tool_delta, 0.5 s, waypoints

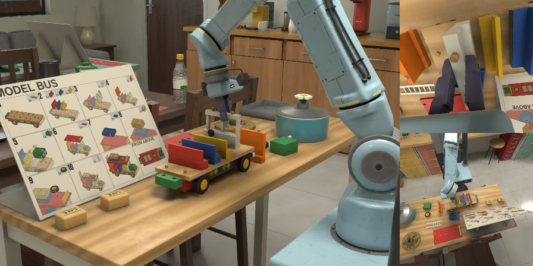R 65 329 1286, 21 97 -15, -60 1 -80, 13. Camera 485, 0 28 96, 100 0 0

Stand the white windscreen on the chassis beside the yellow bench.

R497500513500500500487
